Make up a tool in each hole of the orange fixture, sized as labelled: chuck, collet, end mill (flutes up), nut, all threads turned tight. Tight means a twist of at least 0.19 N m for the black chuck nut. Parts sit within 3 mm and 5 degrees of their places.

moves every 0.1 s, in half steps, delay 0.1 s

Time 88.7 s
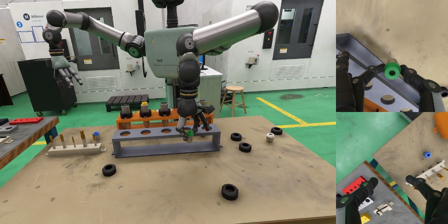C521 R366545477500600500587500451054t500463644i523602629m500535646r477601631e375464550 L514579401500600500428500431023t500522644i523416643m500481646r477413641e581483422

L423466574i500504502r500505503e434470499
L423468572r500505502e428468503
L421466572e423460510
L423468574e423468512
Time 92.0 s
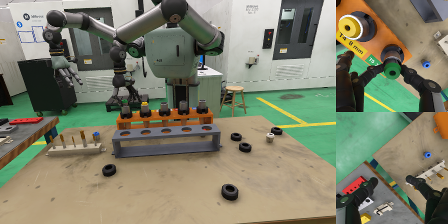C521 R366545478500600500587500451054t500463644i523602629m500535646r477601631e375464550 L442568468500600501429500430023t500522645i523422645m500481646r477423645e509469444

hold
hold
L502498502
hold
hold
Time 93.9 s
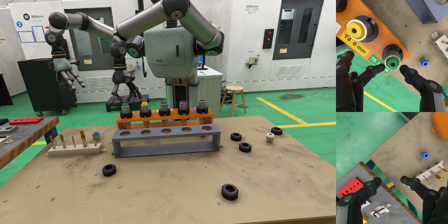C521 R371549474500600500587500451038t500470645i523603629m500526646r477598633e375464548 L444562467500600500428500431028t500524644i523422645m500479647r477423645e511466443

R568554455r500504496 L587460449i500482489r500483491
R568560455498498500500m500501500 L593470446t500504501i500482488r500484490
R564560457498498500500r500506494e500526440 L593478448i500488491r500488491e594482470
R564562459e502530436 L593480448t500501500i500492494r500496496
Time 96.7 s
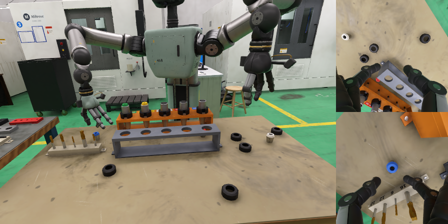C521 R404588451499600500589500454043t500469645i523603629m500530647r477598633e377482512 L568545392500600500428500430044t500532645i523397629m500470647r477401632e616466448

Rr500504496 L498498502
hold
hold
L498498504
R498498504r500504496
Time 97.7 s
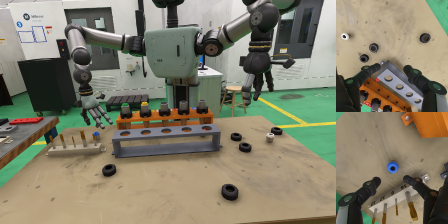C521 R404589452499600500589500454043t500469645i523603629m500530647r477597634e377482512 L568545392500600500428500430044t500532645i523397629m500470647r477401632e615466448

R505534506502500498500
R503546506
R500546504 L498498502
R500538502r500504497
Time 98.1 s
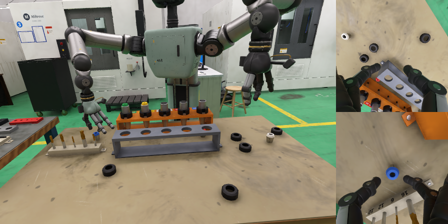C521 R404596452500600501589500454043t500469645i523603629m500530647r477597634e377486510 L568545392500600500428500430044t500532645i523397629m500470647r477401632e615466448

R500528502e499530492
R500522502e496528498
R500518502r500504496e498520498
R500508502e500512498
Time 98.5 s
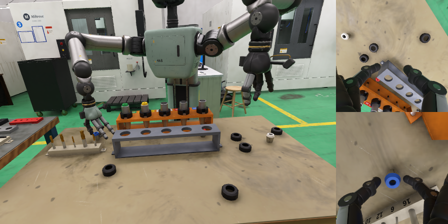C521 R404603452501600501589500454043t500469645i523603629m500530647r477599632e377492509 L568545392500600500428500430044t500532645i523397629m500470647r477401632e615466448

Rr500504497
Rr500502498
Rr500503497
Rt500502500m500498500
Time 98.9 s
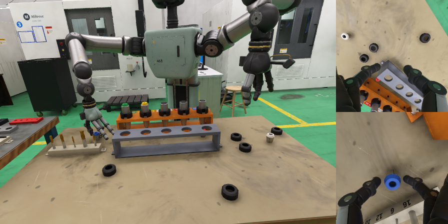C521 R405603452500600501589500454043t500469645i523603629m500530647r477601631e376493509 L568545392500600500428500430044t500532645i523397629m500470647r477401632e615466448

Rt500505500m500494500
Rt500505500
Rt500506500m500494500
Rt500506500m500494500
Rt500505500m500494500
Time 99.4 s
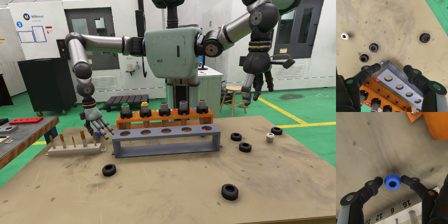C521 R405603452500600501589500454034t500473645i523603629m500525647r477603629e376493509 L568545392500600500428500430044t500532645i523397629m500470647r477401632e615466448

Rt500505500m500499500
R498500502t500503499m500495498
Rt500507497i500498502m500487495r500496503
Rt500511496i500494505m500480493r500494505
R500494502t500513495i500492507m500479492r500494505
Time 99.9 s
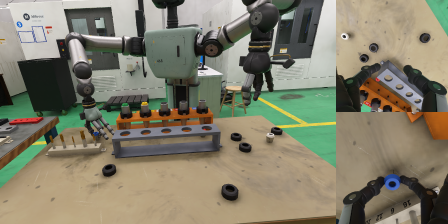C521 R404604452500600501589500454026t500478645i523602629m500521647r477602630e376493509 L568545392500600500428500430044t500532645i523397629m500470647r477401632e615466448

R502474502r500494505
R508450501i500494505r500494505
R526428499i500494504r500493505
R546420497i500495504r500493504
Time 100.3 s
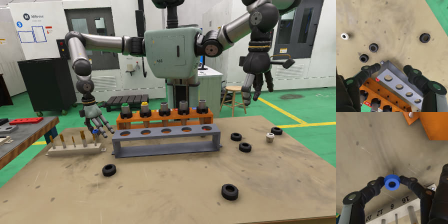C521 R405598452500600500589500454024t500478645i523595636m500520646r477594636e376491510 L568545392500600500428500430044t500532645i523397629m500470647r477401632e615466448

R570428495i500496503r500493504
R586444493i500495503r500493504e530468461
R594460495i500498501r500493504e537472452
R598466492r500493503e541478448
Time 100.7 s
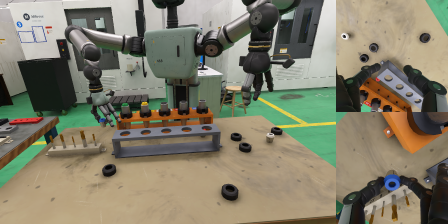C521 R419584451500600500589500454024t500478645i523588640m500520646r477586641e380483507 L568545392500600500428500430044t500532645i523397629m500470647r477401632e615466448

R600468494i500498501r500495502e547484445
R598468494e551482447
R598470496i500496502r500498501e559470450
R600468494500500498500e568458453
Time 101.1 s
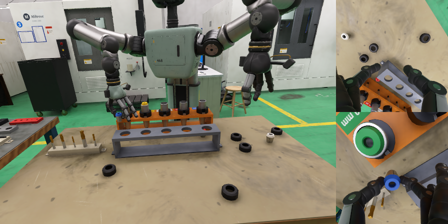C521 R438578449500600500589500454024t500478645i523586641m500520646r477579644e390478495 L568545392500600500428500430044t500532645i523397629m500470647r477401632e615466448

R598468494i500497501e568466455
R598468494i500497501e566480457
R598468494i500497501e568486459
R598468494i500496502e572486461
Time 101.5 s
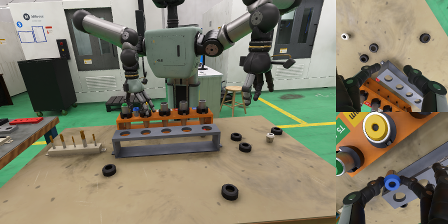C521 R462570447500600500589500454024t500478645i523581644m500520646r477577645e405471485 L568545392500600500428500430044t500532645i523397629m500470647r477401632e615466448

R598468494e575486464
R600468496e581484470
R598468494e589468481
R598468494e591468487
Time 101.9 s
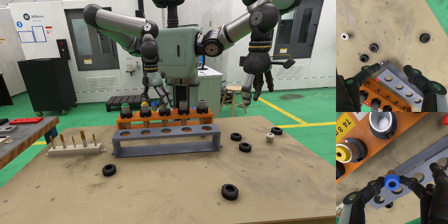C521 R484564445500600500589500454024t500478645i523578645m500520646r477577645e422468477 L568545392500600500428500430044t500532645i523397629m500470647r477401632e615466448

R594472495e587484485
R590482495500500498500e581496486
R570498497
R544512500
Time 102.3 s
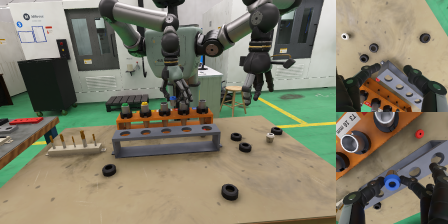C521 R505559443500600500589500454024t500478645i523578645m500520646r477577645e441463474 L568545392500600500428500430044t500532645i523397629m500470647r477401632e615466448

R518510502
hold
R498498502
hold
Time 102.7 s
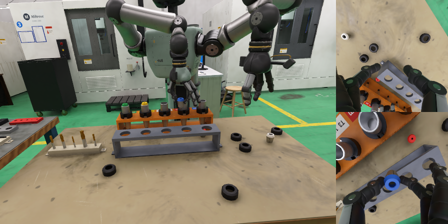C521 R511561443500600500589500453024t500478645i523578645m500520646r477577645e447465473 L568545392500600500428500430044t500532645i523397629m500470647r477401632e615466448

B500500501
B497498509
B493494523
B488489538
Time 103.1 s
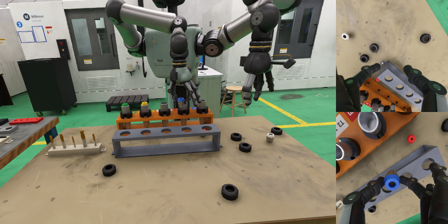C521 R512561443501600500589500454024t500478645i523578645m500520646r477577645e447465473 L569545393500600501429500430044t500532645i523397629m500470647r477401632e616466450

R499494508 B483485551
B480483561
B479482567
B479481568
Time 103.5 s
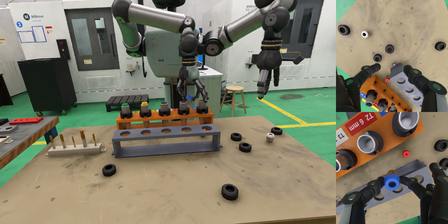C521 R524561453501600500595500468024t500478645i523578645m500520646r477577645e455464472 L588545412500600500440500420044t500532645i523397629m500470647r477401632e626466475

B480481566
B482483559
B485487549
B489491535
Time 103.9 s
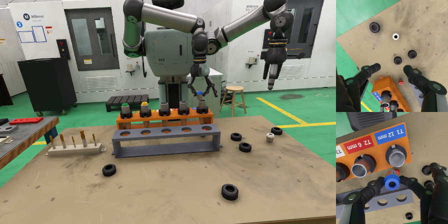C521 R537561468500600500599500487024t500478645i523578645m500520646r477577645e466465473 L608545440500600500457500410044t500532645i523397629m500470647r477401632e633466509

B494495519
hold
hold
hold
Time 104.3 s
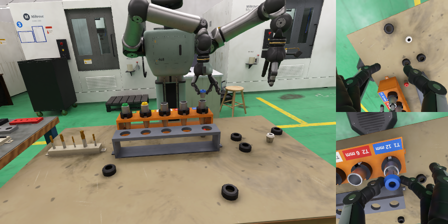C521 R542561473500600500600500494024t500478645i523578645m500520646r477577645e470465474 L614545451500600500463500407044t500532645i523397629m500470647r477401632e634466521

hold
hold
hold
hold
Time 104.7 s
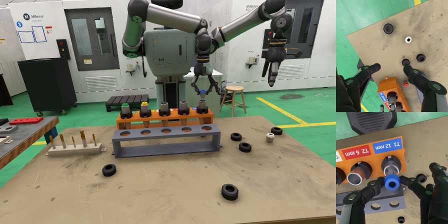C521 R541561473500600500600500494024t500478645i523578645m500520646r477577645e470465474 L614545450500600500463500407044t500532645i523397629m500470647r477401632e634466521

hold
R496514498
R494528499
R494526501
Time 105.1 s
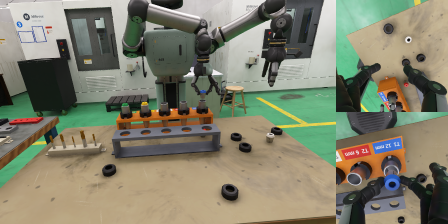C521 R541562473500600500600500494024t500478645i523578645m500520646r477577645e470465474 L614545450500600500463500407044t500532645i523397629m500470647r477401632e634466521

R496520500498500500500
R498518502
R498514504
R498506502
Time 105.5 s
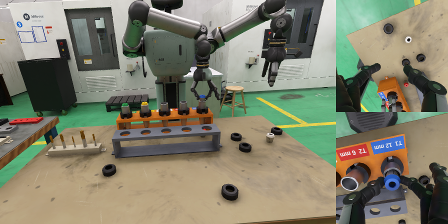C521 R541568473500600500600500494024t500478645i523578645m500520646r477577645e471469472 L614545450500600500463500407044t500532645i523397629m500470647r477401632e634466521

hold
hold
R498498502
hold
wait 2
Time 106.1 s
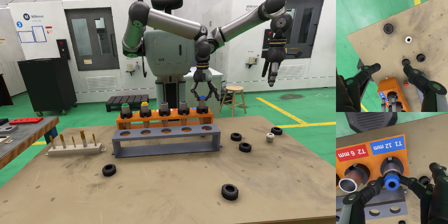C521 R541568473500600500600500494024t500478645i523578645m500520646r477577645e471469472 L614545450500600500463500407044t500532645i523397629m500470647r477401632e634466521

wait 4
R498500502t500509497m500486496
R498502502t500503499m500496499
Rt500499500m500501500
R498498502
R498476502500492500500m500501500
R498448502500480500500t500500499m500501500
